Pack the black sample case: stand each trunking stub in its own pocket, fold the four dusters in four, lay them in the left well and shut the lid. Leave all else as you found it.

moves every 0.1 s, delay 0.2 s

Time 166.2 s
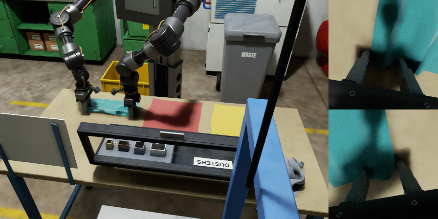C536 R397722543500600500484500401048e371622589 L458722533501600501515499599047e500613513

R500489501499500500500 L500489501499500500500
R500483503497500500500 L500484503497500500500
R501481505495500501500 L501481505494500501500
R501481507492499501500 L501481508492500502500
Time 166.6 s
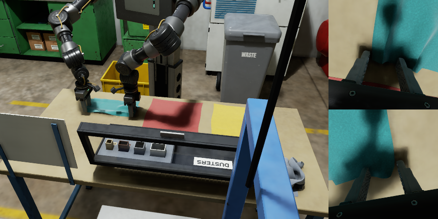C536 R397718544500600498484498401048e368620590 L458718533501600499515501599048e500610512

R501483509491499501500 L501482509491500502500
R501485509492500501500 L501484508491500501500
R502488507494500501500 L501488506493500501500
R501492504496500500500 L501493504495500501500
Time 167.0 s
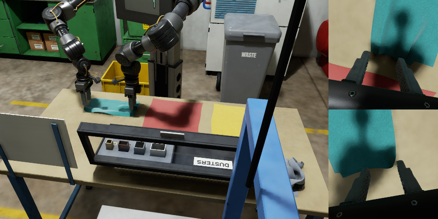C536 R397710547498599487485487402048e359617596 L459710537498599487515513598048e497606512

R501496501498500500500 L501497502
hold
R500500500
hold
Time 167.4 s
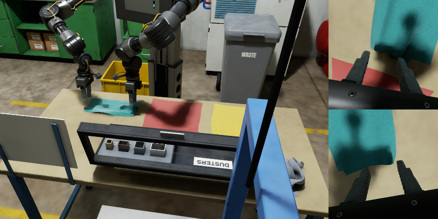C536 R397708548498598483485483403048e357617598 L459708538497598482515518597048e495605513

hold
hold
R497498501500500498500 L502501502501500499486
R493496502501501495500 L504503505502500499472
R486492505502501491500 L507505509504500499500e503502499
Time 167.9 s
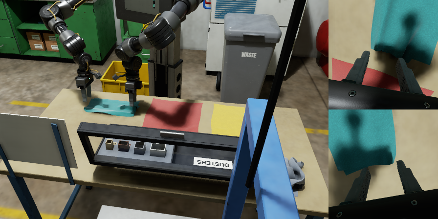C536 R397708548499599483485483403048e357616598 L459708538498599483515517597048e495605513

R481489506503502488500 L509506513506500499473
R477487507504502486500 L510507514507500499500
R476486507504502485500 L511508515507500499494
R477486507504502484500 L512509514507500499500
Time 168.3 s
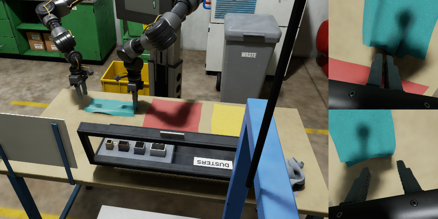C536 R390704550513598487480490403048e349614606 L462711543499600490515510598006e498607512

R479487506503503485500 L510509513506500499500
R481489506501503487500 L507508510504500500500
R483492505500502489500 L504507506503500500500
R485494504499502490500 L502507502
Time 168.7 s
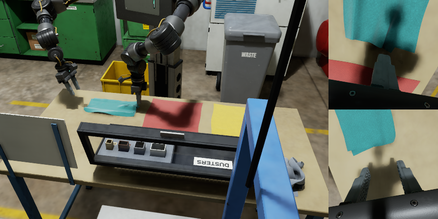C536 R381698553533594490475498403048e342611614 L466714548500600498515502599000e501611512

R488494503498503491500 L501507501
R488495503497503492500 L501508500
R488495503497503492500 L500507500
R489495503498503492500 L500506500
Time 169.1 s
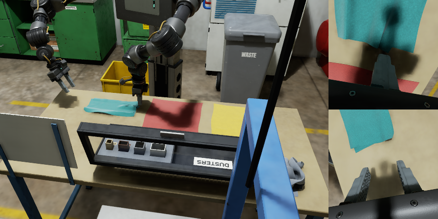C536 R375696554545588486472499404048e339612621 L467718549500600500515500599000e503614512

R490495503498503492500 L500506500
R492496502498502494500 L500505500
R495497501499501496500 L500503500
R497498500
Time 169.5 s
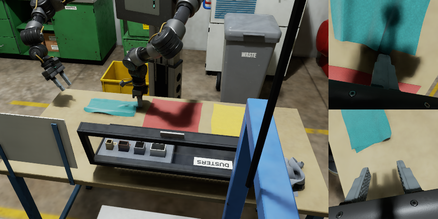C536 R371694555553583482468500405048e337612625 L467720549500600500515500599000e503616513

L501501500
hold
hold
hold
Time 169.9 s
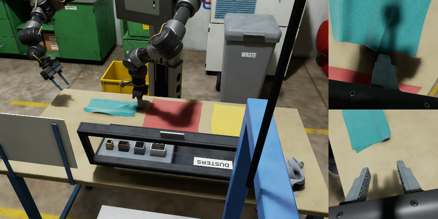C536 R370694555554582482468500405048e337612625 L467721549500600500515500599000e503616513

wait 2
L500501500
hold
L500501500
L500501500
L500501503
L501501507
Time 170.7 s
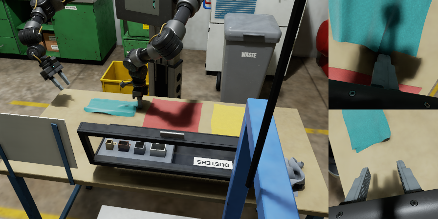C536 R370694555554582482468500405048e337612625 L467721549500600500516500599000e503616513

L501501510
L501501511
L501501511
L501501511
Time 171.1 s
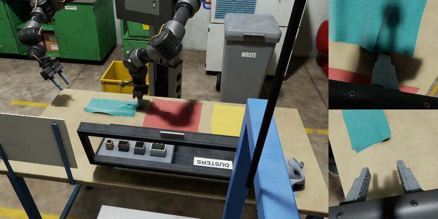C536 R370694555554582482468500405048e337612625 L467721551500600500516500599000e502618514

L501501511
L502501512
L502501512
L501501511
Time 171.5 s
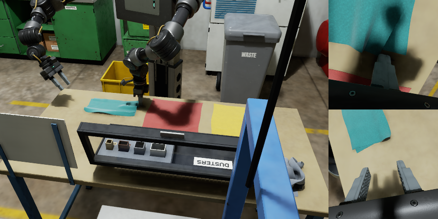C536 R370694555554582482468500405048e337612625 L467722556500600500516500599000e500620516

L501501508
L501501505
hold
hold
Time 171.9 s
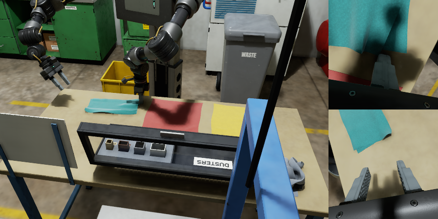C536 R370694555554582482468500405048e337612625 L468722560500600500515500599000e498621517

hold
L501496500500500499513
L500491500500500499527
L499486499
L499484497500501500538
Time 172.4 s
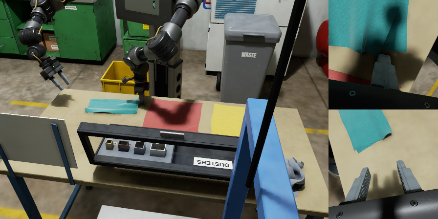C536 R370694555554582482468500405048e337612625 L468720560500600500515500599002e498620517

L497487493
L495493488501500500523
L493496485
L492498484500500500513
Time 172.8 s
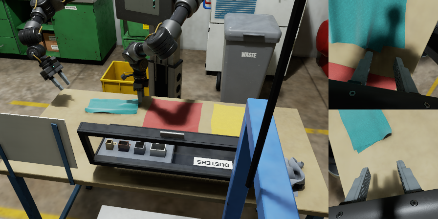C536 R370694555554582482468500405048e337612625 L467715558500600500516500599047e498615515

L492499484
L492499484500500500511e501492497
L493499484
L493499484
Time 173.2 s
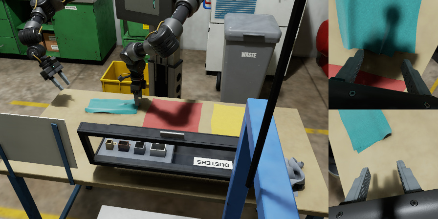C536 R370694555554582482468500405048e337612625 L464715552501600500516500599073e499613513

L495503488
L496507492
L499511497
L500512500
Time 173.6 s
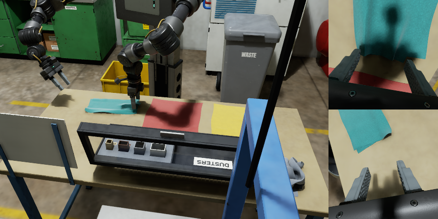C536 R370694555554582482468500405048e337612625 L461715546501600500516499599078e500612513

L500510501
L499507500
L500504500
hold
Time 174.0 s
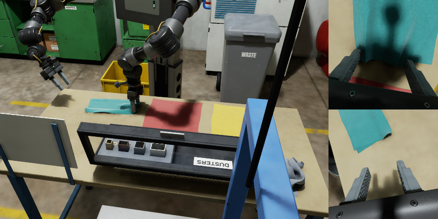C536 R370694555554582482468500405048e337612625 L461719545501600500516499599078e500615514

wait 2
L500500500
L500501500
hold
L500502500
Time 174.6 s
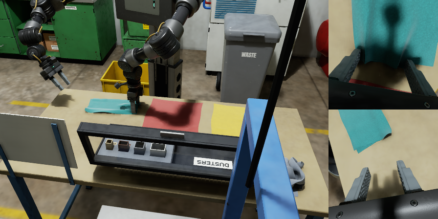C536 R370694555554582482468500405048e337612625 L461720545501600500516500599078e500616514

hold
L500501500
L500501501500500500506
L501502502
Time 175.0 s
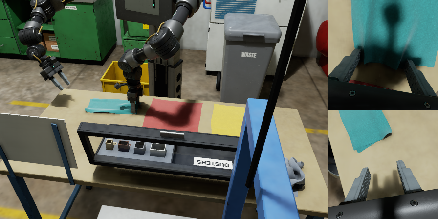C536 R370694555554582482468500405048e337612625 L461721545501600500516499599078e500616514

L501502503500500500512
L501501503
L501501504500500500506
L501501504
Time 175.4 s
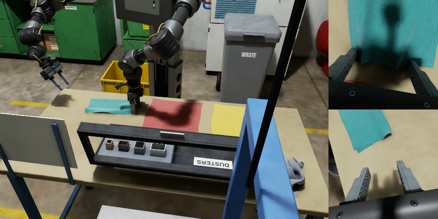C536 R370694555554582482468500405048e337612625 L461722546501600500516500599090e500617514

L501501504500500500506
L501501504
L501501504500500500508
L501501505
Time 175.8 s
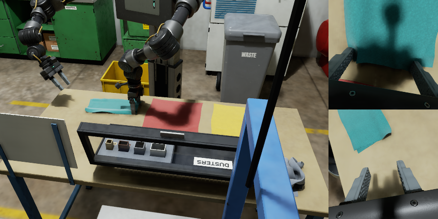C536 R370694555554582482468500405048e337612625 L461722548500600500516500599102e499617515

L501501504
hold
hold
hold
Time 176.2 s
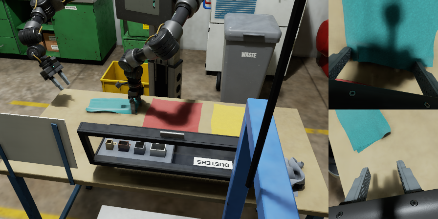C536 R370694555554582482468500405048e337612625 L461722549500600500516500599109e499618515

L501498501500500500495
L501494501500500500490
L500488500
L499484500500501500496
L497484500500504500500
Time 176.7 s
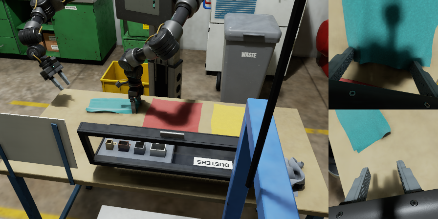C536 R370694555554582482468500405048e337612625 L462720549500600500516500599099e499616514

L495487500500507500497
L491492500500511500500
L488496501500515500497
L487498501500517500500
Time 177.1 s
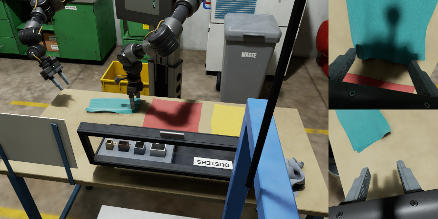C536 R370694555554582482468500405048e337612625 L460714549500600500523500597092e497612514

L488498501500517500496
L488498501500517500500e486492505
L488498501500517500497
L488498501500517500500
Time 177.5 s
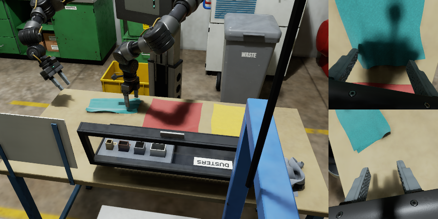C536 R370694555554582482468500405048e337612625 L455713550500600500546500589085e492610516

L487498501500517500497
L487498500500517500500
L487498500500517500500
L488499501500517500500
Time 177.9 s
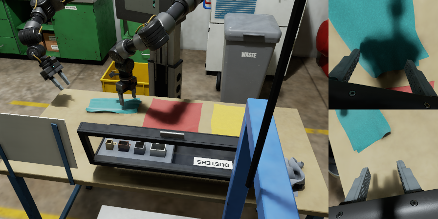C536 R370694555554582482468500405048e337612625 L450712550500600500566499575079e487607518

L488500502500517501495
L488501502500517501500
L488501502500517500500
L488502502500517500500
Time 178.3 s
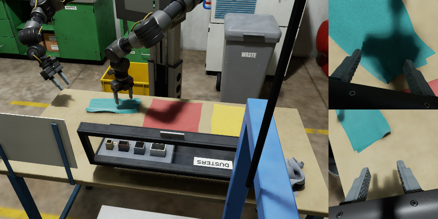C536 R370694555554582482468500405048e337612625 L444712550500600500583500557074e483606520

L488502502499517500496
L488502502499517500500
L487501502500517500497e492503507
L488501502500516500500e494504506
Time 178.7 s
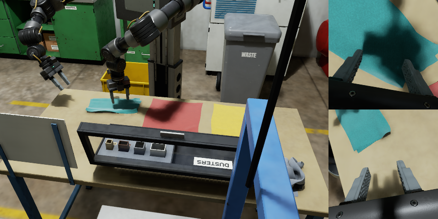C536 R370694555554582482468500405048e337612625 L439713551500600500594500534070e477605524

L488502502500516500500
L488502502500517500500e493503507
L489503502500516500500e496507506
L491505502500513500500e498510505
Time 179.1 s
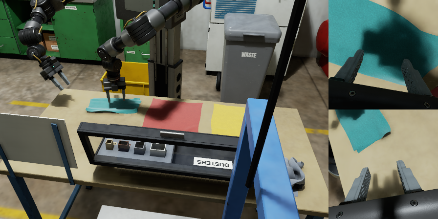C536 R370694555554582482468500405048e337612625 L434714552500600500599500511067e474607527

L493508501500509501500e498511505
L497512501500505501500e501515504
L499514500e502515504
L500511500e501511503
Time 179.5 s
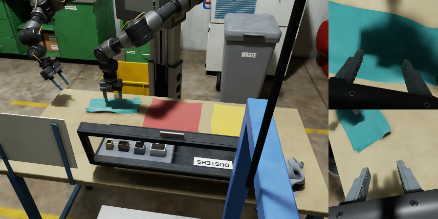C536 R370694555554582482468500405048e337612625 L430716552500600500600500494067e474612529

L500507500e499507503
hold
L500501500
L501500500500500500500
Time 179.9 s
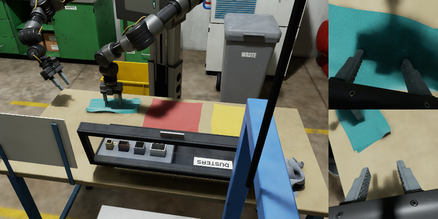C536 R370694555554582482468500405048e337612625 L430721552500600500600500493067e474615530

L501500500
hold
L500501500
L500502500
L500503501
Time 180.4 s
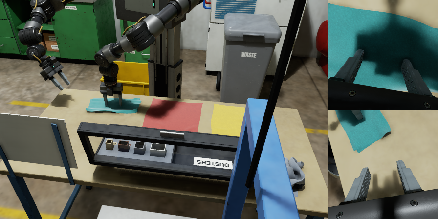C536 R370694555554582482468500405048e337612625 L430721552500600500600500493067e474615530

L500503501
L500503500
L500503499500500500497
L500503499500500500492
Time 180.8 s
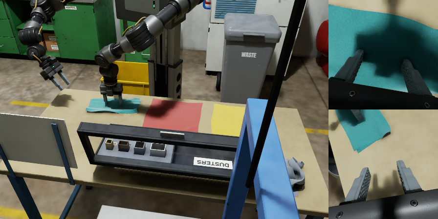C536 R370694555554582482468500405048e337612625 L430722553500600500600500493067e474616530

hold
hold
hold
L501502500500500500494
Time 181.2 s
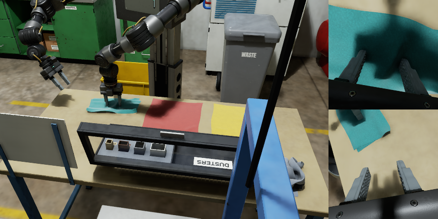C536 R370694555554582482468500405048e337612625 L430722553500600500600500493060e474616530

R500500500
hold
L501503500
L501503500500500500494
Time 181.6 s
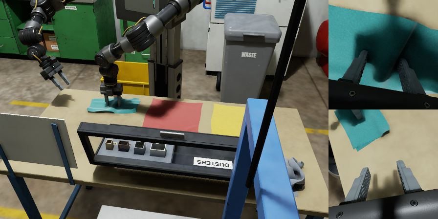C536 R370694555554582482468500405048e337612625 L430722553500600500600500493054e474616530

hold
hold
hold
L500502499500500500494
hold
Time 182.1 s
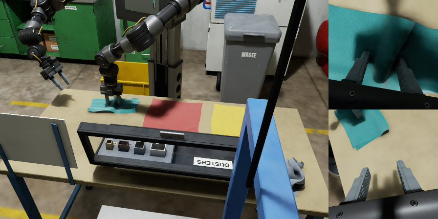C536 R370694555554582482468500405048e337612625 L430722553500600500600500493048e474616530

L500503499
hold
L501503499500500500494
hold
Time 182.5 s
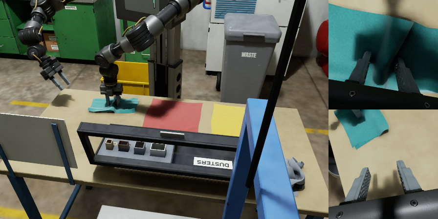C536 R370694555554582482468500405048e337612625 L430722553500600500600500493042e474616530

hold
hold
L500502500500500500494
hold
L500503500
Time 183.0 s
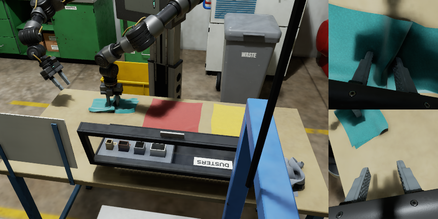C536 R370694555554582482468500405048e337612625 L430722553500600500600500493030e474616530

hold
L500503500500500500494
hold
hold
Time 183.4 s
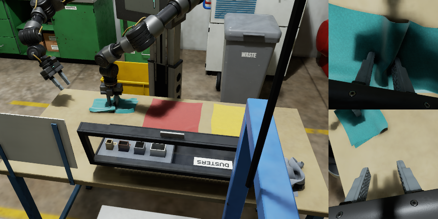C536 R370694555554582482468500405048e337612625 L430722553500600500600500493024e474616530

L501502499
hold
L500503499
hold
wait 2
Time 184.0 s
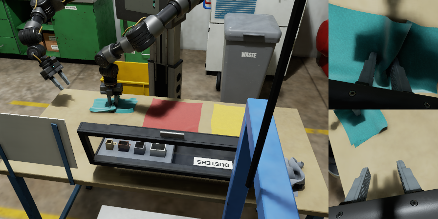C536 R370694555554582482468500405048e337612625 L430722553500600500600500493024e474616530

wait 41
L501502500500500500494
hold
L500503499
L500503499500500500497
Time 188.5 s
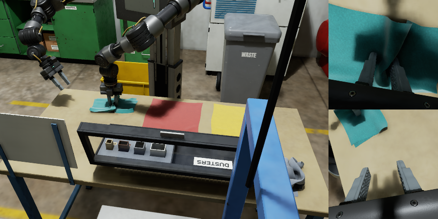C536 R370694555554582482468500405048e337612625 L430722553500600500600500493019e474616530

L500503499500500500491
hold
hold
hold
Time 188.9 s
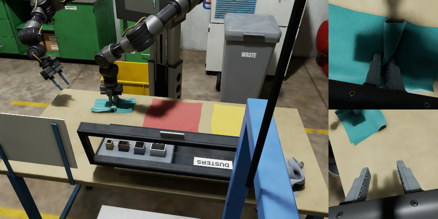C536 R370693555554582482468500405048e337612625 L430722553500600500600500493010e474616530

L501503500500500500495
L501502500500500500495
hold
L500503499
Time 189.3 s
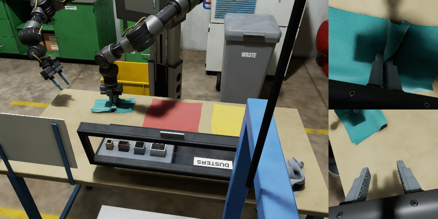C536 R370694555554582482468500405048e337612625 L430722553500600500600500493003e474616530

hold
hold
hold
hold
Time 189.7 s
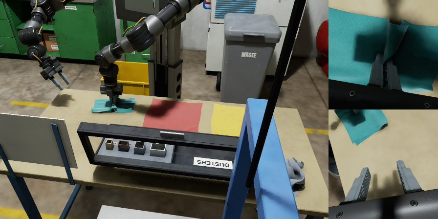C536 R370694555554582482468500405048e337612625 L430722553500600500600500493003e474616530

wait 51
L500500500
L500498499
L500493499
L500489499
L501486500
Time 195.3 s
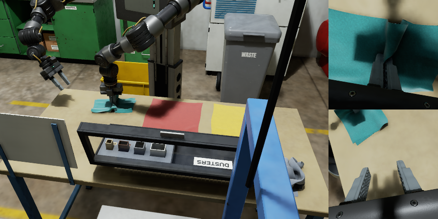C536 R370694555554582482468500405048e337612625 L430720552500600500600500493003e474615530

L501485499500500501500
L500483498500500503500
L499481497500500505500
L499480496500500506500
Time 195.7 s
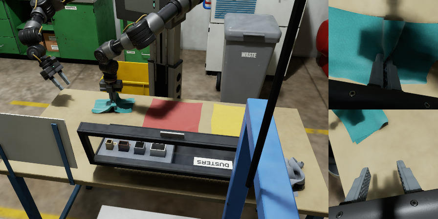C536 R370694555554582482468500405048e337612625 L430714552498600500600502493003e476611527

L499479496501500507500
L500479495501500508500
L500479494501500508500
L500480493501500508500
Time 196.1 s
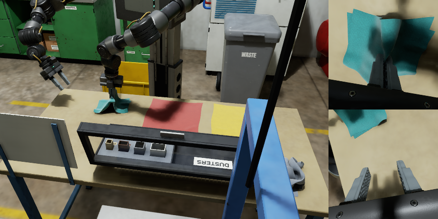C536 R370694555554582482468500405048e337612625 L430706550488599500599512493003e482605520

L500479492501500508500
L501479490501500509500e523488485
L501479489501500509500e524486485
L502479488501500509500
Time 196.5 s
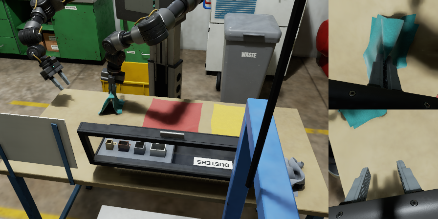C536 R370694555554582482468500405048e337612625 L430697547476597501597524493003e491601514

L502480489501500509500
L501480489500500509500
L501481490501500508500
L500486492501500506500
